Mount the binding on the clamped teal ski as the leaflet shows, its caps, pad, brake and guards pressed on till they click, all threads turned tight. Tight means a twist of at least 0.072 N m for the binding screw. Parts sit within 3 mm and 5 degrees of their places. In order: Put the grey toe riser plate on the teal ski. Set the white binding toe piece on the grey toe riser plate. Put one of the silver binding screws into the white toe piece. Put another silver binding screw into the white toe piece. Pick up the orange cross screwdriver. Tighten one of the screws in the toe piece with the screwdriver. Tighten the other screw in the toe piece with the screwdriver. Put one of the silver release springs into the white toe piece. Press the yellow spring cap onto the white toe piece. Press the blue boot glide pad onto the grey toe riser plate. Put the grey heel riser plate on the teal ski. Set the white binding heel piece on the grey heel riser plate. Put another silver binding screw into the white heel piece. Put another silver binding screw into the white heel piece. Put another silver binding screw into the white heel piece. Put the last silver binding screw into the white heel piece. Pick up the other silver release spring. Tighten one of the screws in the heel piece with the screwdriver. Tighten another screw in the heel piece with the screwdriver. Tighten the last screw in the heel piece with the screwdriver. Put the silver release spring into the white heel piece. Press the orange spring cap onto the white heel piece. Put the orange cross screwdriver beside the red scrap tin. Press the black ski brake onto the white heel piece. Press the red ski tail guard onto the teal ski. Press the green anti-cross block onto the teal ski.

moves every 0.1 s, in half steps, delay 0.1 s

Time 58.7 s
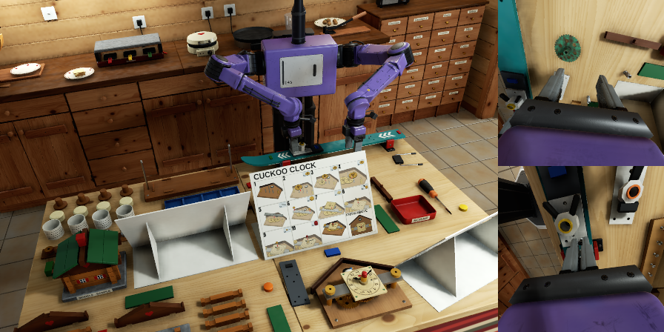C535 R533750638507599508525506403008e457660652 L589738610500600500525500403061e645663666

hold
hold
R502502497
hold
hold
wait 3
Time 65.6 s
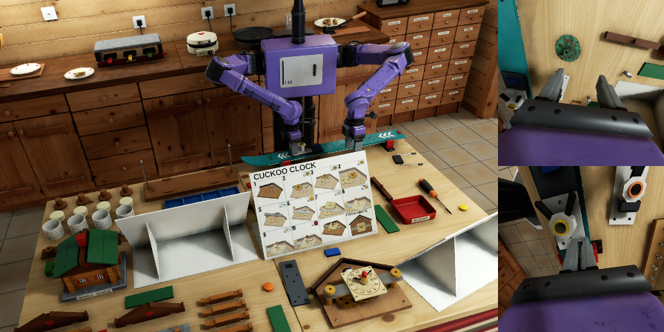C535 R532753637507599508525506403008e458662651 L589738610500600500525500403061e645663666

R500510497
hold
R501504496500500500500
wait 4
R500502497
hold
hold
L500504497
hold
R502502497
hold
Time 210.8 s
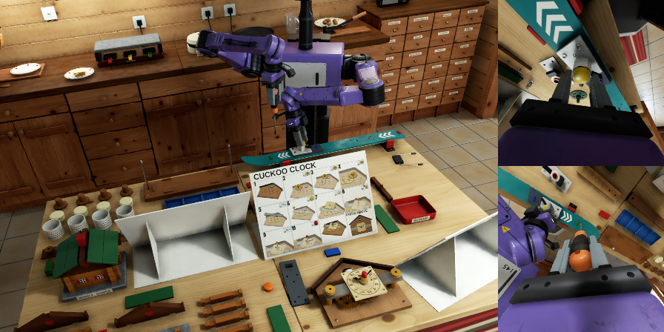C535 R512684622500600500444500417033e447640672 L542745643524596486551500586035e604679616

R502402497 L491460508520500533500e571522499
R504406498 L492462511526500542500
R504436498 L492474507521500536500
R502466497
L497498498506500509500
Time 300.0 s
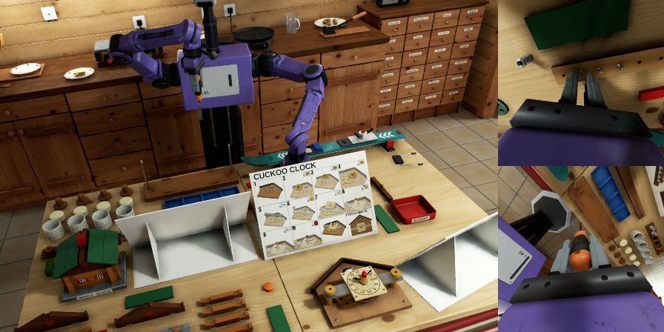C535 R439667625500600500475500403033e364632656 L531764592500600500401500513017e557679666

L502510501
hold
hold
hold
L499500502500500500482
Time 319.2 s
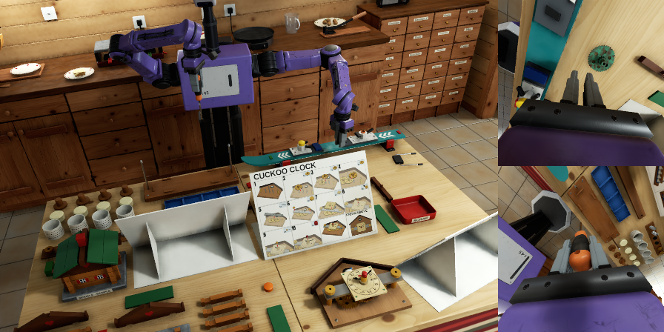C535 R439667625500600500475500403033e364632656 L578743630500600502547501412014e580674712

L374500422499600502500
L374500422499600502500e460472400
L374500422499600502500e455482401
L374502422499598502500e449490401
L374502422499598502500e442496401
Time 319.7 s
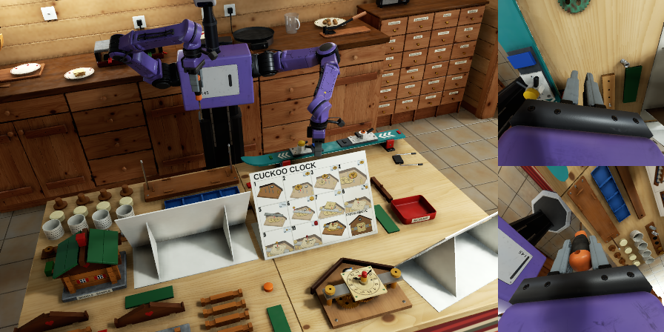C535 R439667625500600500475500403033e364632656 L553743614501600502478502402014e573666691

L374502422499598502500e435500403
L373504419499598502500e430510407
L375510420498598503500
L383532426498598503500
L395556436498594503500
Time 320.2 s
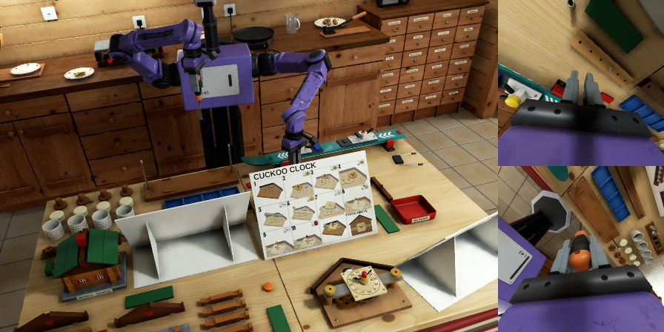C535 R439667625500600500475500403033e364632656 L525744596501600501416502446014e557668667

L428578456499576502500
L459584474499552502500
L484564488497530500500e485544484
hold
hold
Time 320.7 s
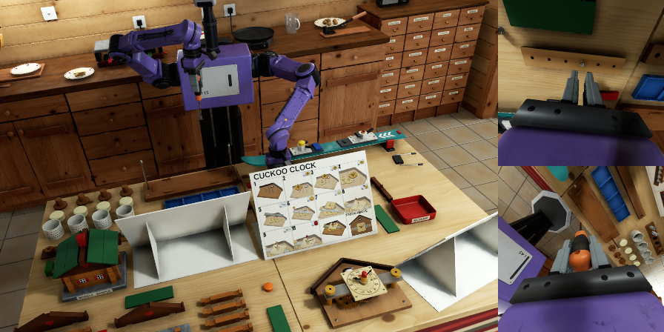C535 R439667625500600500475500403033e364632656 L513757589501600501401501485014e549676660

hold
hold
hold
L502500501500498500503
L502500501
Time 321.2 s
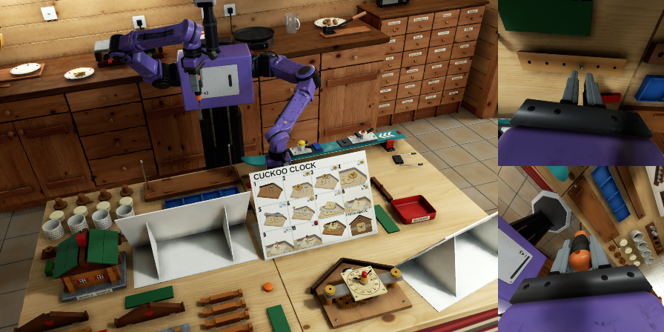C535 R439667625500600500475500403033e364632656 L513758589501600500401501488014e549677660

hold
hold
L500508500
L501522498
L501532498500500503500
L501532498
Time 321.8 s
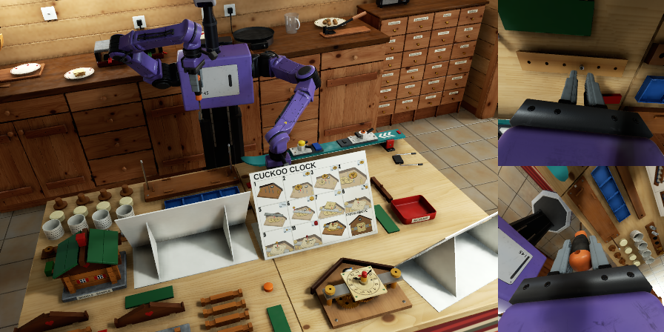C535 R439667625500600500475500403033e364632656 L513760589501600500401501487017e549678660

L500528500
L500524500
L500516500
L500508500
hold
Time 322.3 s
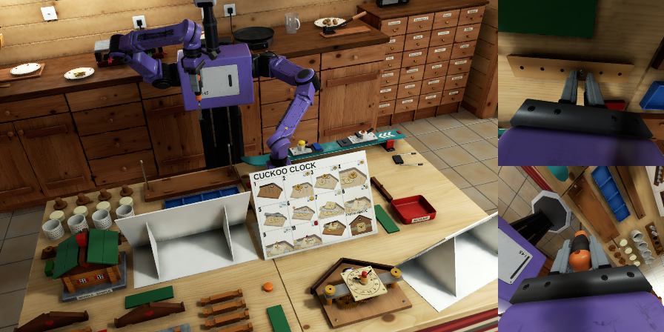C535 R439667625500600500475500403033e364632656 L513766588500600500401500487017e548681659

hold
hold
L500500500500500500482
hold
hold
hold
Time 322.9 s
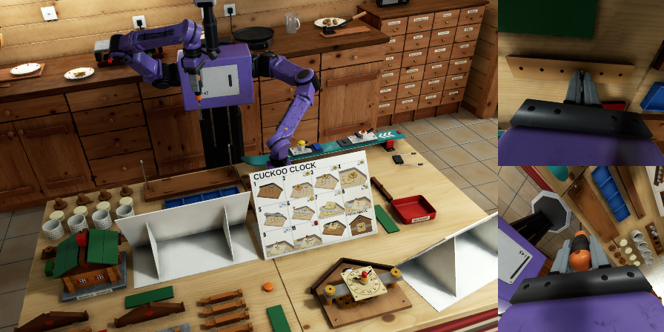C535 R439667625500600500475500403033e364632656 L513766588500600500401500487007e548681659

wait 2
L500464500
L500424500
L500386500e513446512
L502370504e517442520
L518370516e525440529
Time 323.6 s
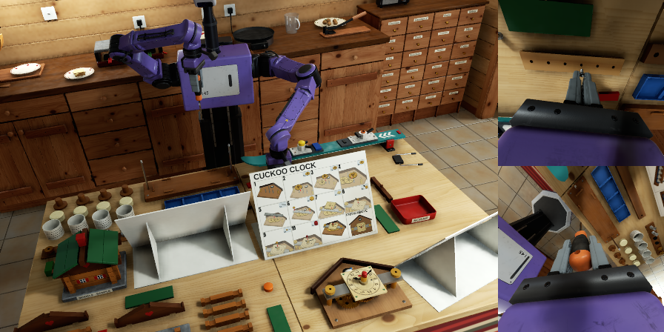C535 R439667625500600500475500403033e364632656 L513754588500600500401500487007e549676660

L539382532501498498500e540446543
L569412552e562460564
L591442569501496498500e575478580
L607472581
L613488586502496501500
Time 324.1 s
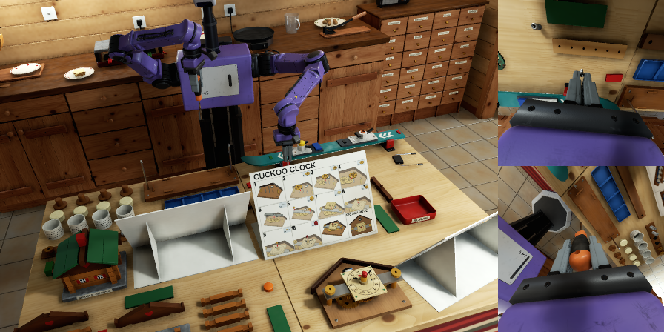C535 R439667625500600500475500403033e364632656 L524734597500600499401500485007e559666670

L615498587502496501500
L614500588
L614502588503496500500
L614502588
L616502588501496498500
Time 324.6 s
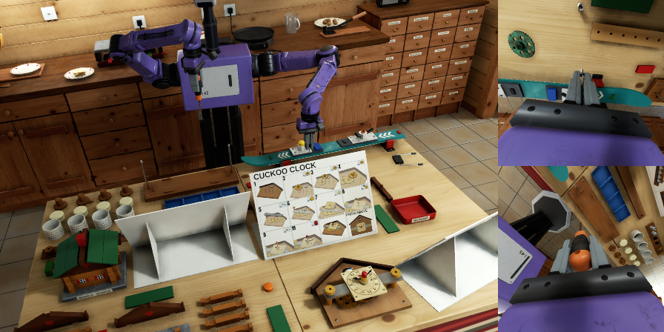C535 R439667625500600500475500403033e364632656 L550733616500600499402500483007e576670696

L616502588501496498500
L616502588
L615502590503496500500
L615502590
L615502590501496498500
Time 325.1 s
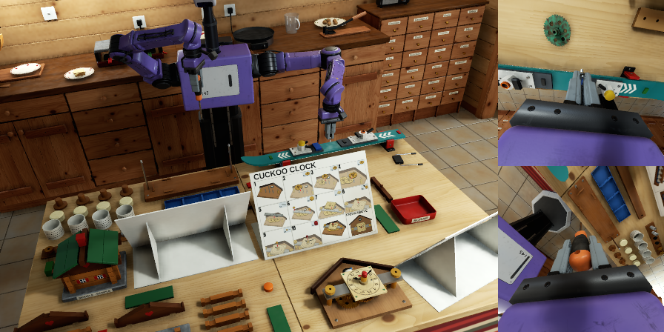C535 R439667625500600500475500403033e364632656 L574732634500600500402500480007e581680718

L616502588501496498500
L616502588e492544577
L616502588503496500500
L616502588
L618502589501496498500
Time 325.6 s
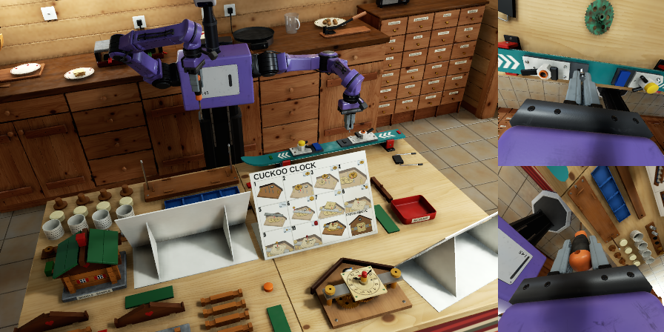C535 R439667625500600500475500403033e364632656 L595733650500600500402500478007e580688731

L616504588501496498500
L614512588501496498500
L607526584501496498500
L583548566
L553562543
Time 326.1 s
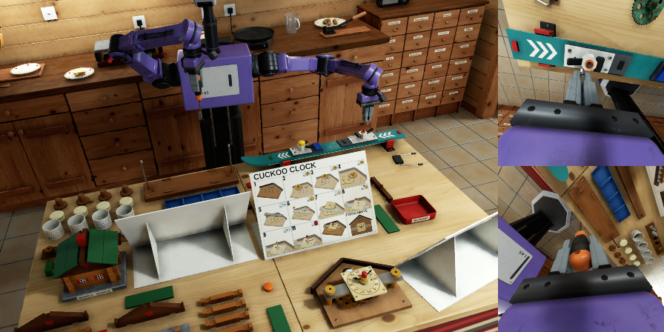C535 R439667625500600500475500403033e364632656 L620736669500600500403500475007e577694741

L527550521501498498500
L513530510
hold
hold
L499500502
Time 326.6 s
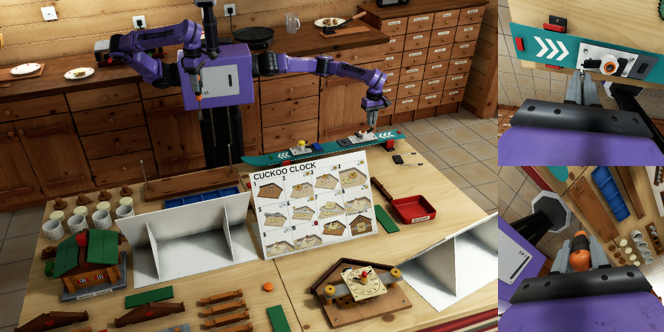C535 R439667625500600500475500403033e364632656 L623743672501600500403501475007e577696741

hold
L500512500
L500532500500500503500
L499540502
L499530502
L499514502502500501500
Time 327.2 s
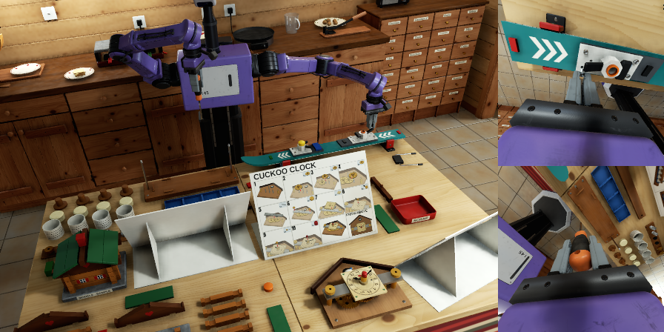C535 R439667625500600500475500403033e364632656 L623747672499600501403500475007e577696741

hold
hold
hold
L500502500
L498504499
L498506499
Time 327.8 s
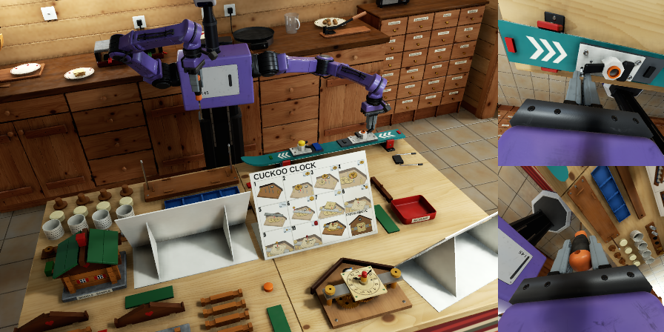C535 R439667625500600500475500403033e364632656 L623748672499600501403499474007e577696741

L498508499
L500510500
L500510500
L500512500
L500512500
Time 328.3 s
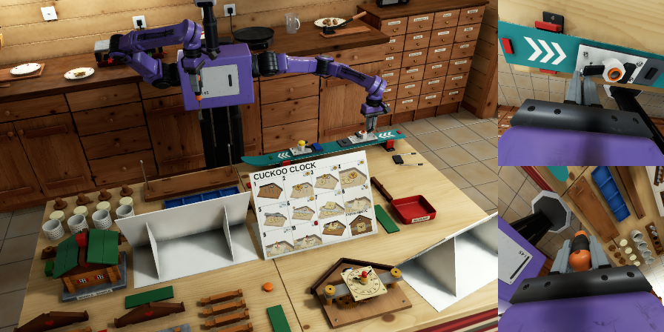C535 R439667625500600500475500403033e364632656 L623750672499600501403499475007e577696741

L500512500
L500512500
L500512500
L500512500
hold
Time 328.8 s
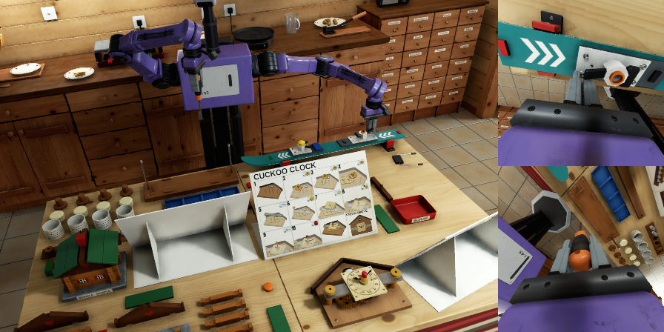C535 R439667625500600500475500403033e364632656 L623753672499600501403499475008e577696741

L500504500
L500504500
hold
hold
L500500500
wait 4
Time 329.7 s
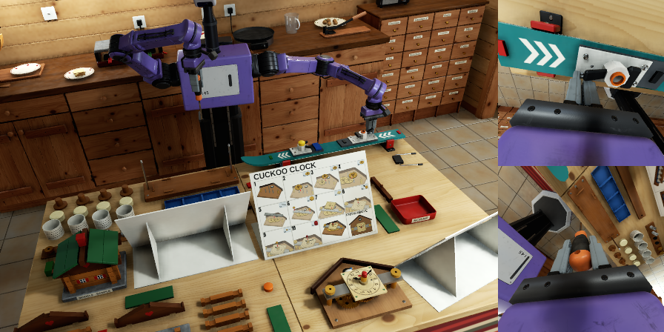C535 R439667625500600500475500403033e364632656 L623753672499600501403499475007e577696741

hold
hold
hold
L500500500500500500510
L500500500500500500507
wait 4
L498464499
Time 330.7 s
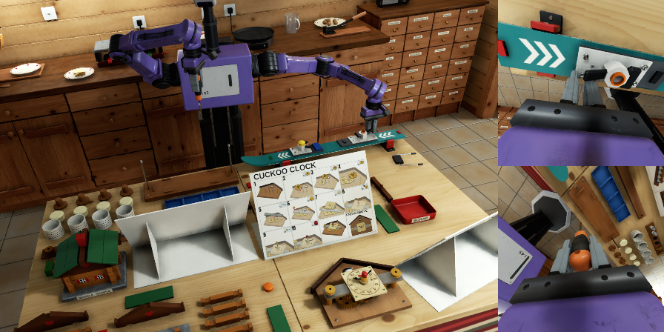C535 R439667625500600500475500403033e364632656 L623753672499600501403499475014e577696741

L495430494
L476412469500494500500
L453416442500486500500
L431440415501480498500
L419466398500478500500
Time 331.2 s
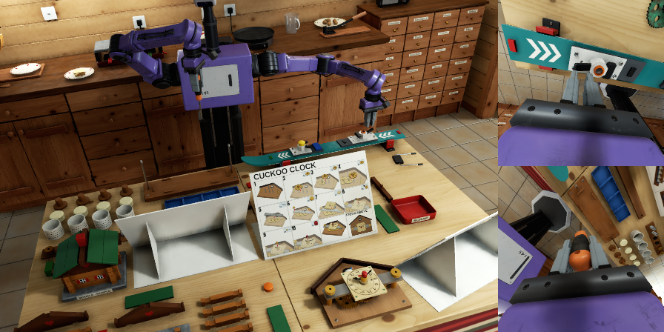C535 R439667626500600500475500403033e364632656 L619740666499600501405499470014e578693739

L412488391500478500500
L412496388500478500500
L410500387498478499500
L409500388498478499500
L410500387497476500500
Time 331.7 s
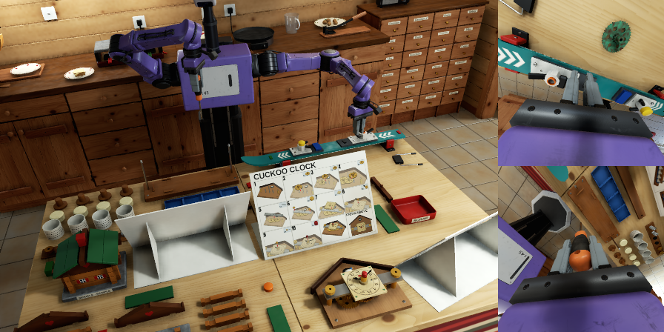C535 R439667625500600500475500403033e364632656 L601737643500600501411500455014e581684726

L410500387497476500500
L410500387497476500500
L410500387498478499500
L410500387500478500500
L410500387498478499500
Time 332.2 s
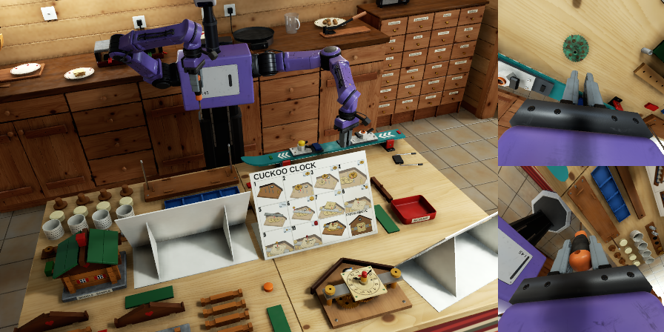C535 R439667625500600500475500403033e364632656 L582737620500600501419501441014e579674705

L410500387497478500500
L411502385497478500500
L413512386498476499500e430496384
L415528390498476499500
L429560409498478499500
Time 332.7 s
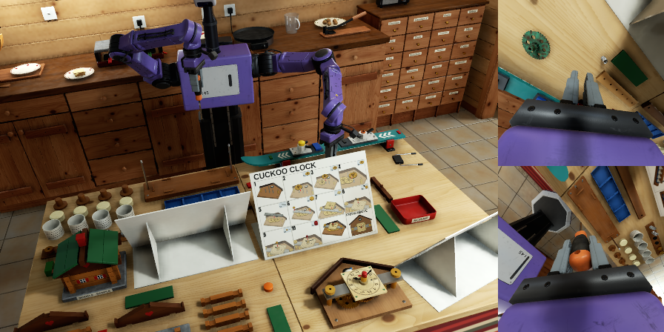C535 R439667625500600500475500403033e364632656 L562739594500600501431501427014e565669676

L445588431497478500500
L469602459
L487596480
L500568493
hold
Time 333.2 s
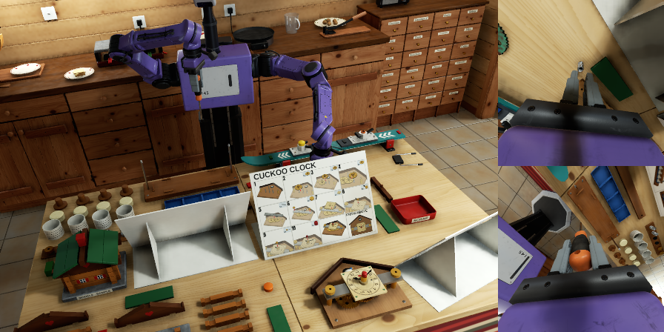C535 R439667625500600500475500403033e364632656 L555756585500600501439501421014e556676666

L503512500498498499500
hold
hold
hold
L500500500500500500511
hold
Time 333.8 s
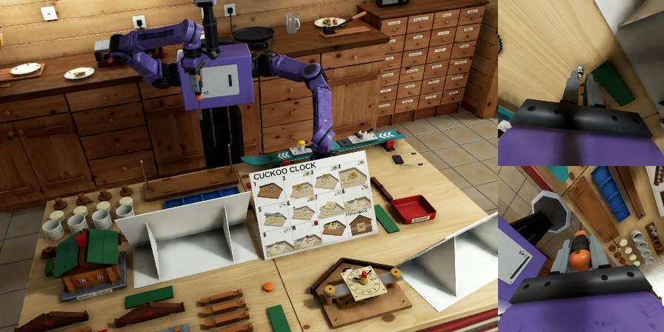C535 R439667625500600500475500403033e364632656 L555759585500600500439500421014e556678665

hold
hold
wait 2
L502506501
L503516500
L504526501
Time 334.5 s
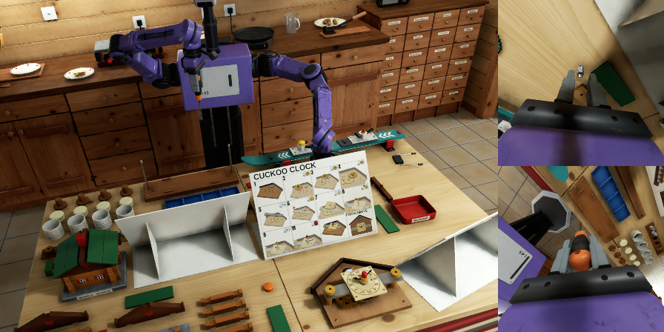C535 R439667625500600500475500403033e364632656 L555760585500600500439500421025e556678665

L503528500
L502522501
L500512500
hold
hold
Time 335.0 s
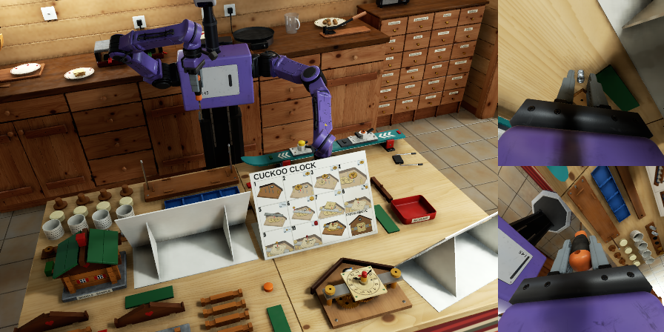C535 R439667625500600500475500403033e364632656 L556764585500600500439501421025e555680664

hold
L500500500500502500474
hold
hold
hold
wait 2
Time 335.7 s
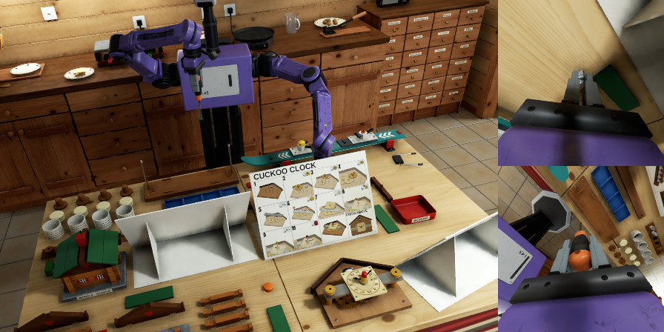C535 R439667625500600500475500403033e364632656 L556764585500600500438501421012e555680664

L499462502e512488511
L496424502
L477394508
L449388514
L418404523500500500500
L393426529
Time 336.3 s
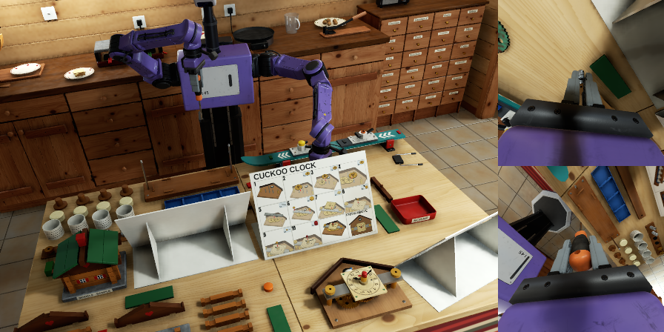C535 R439667625500600500475500403033e364632656 L553750586500600500439500421012e558673667

L376448534
L367462537e489462502
L364468537e482466497
L361470538e474470488
L361470538
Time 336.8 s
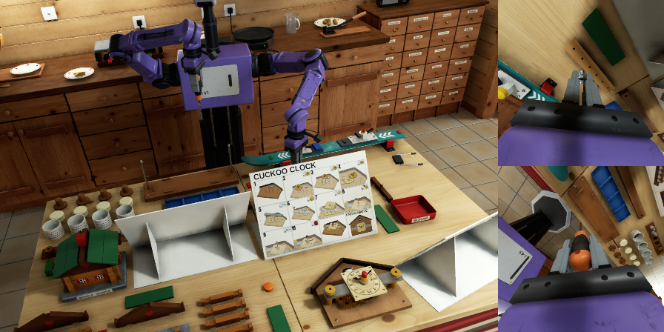C535 R439667625500600500475500403033e364632656 L528738592501600499439500421012e557663669

L365470536
L377474533
L398478528
L436486519
L467494510
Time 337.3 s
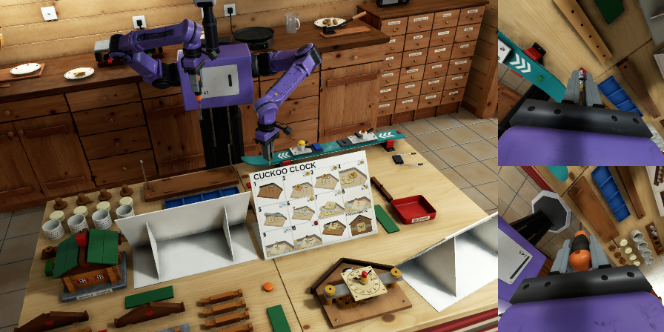C535 R439667625500600500475500403033e364632656 L502732599501600500439500421012e549656665

hold
hold
hold
hold
B497500504
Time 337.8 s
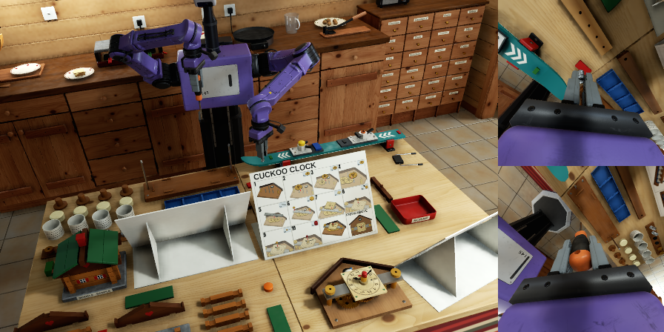C535 R439667625500600500475500403033e364632656 L498732600500600500439500421012e547655665

B489500515
B477499532
L504496508 B466499548
R505494514 B458498559
L503494510 B453497566
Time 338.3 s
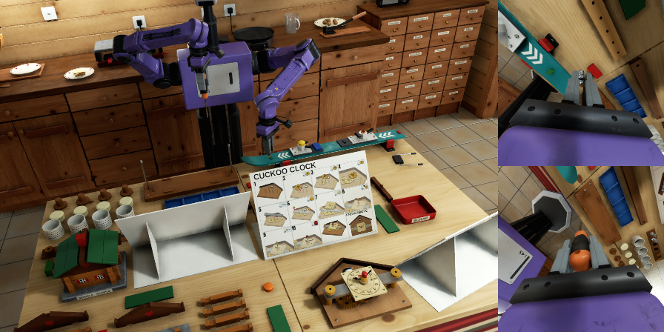C535 R446667633500600501483501401033e369632658 L507732613501600501446501416012e551655682

R500498503 B450497570
L507504498500498500500 B452497567
L515512496 B458497559
B466498548
B475499532
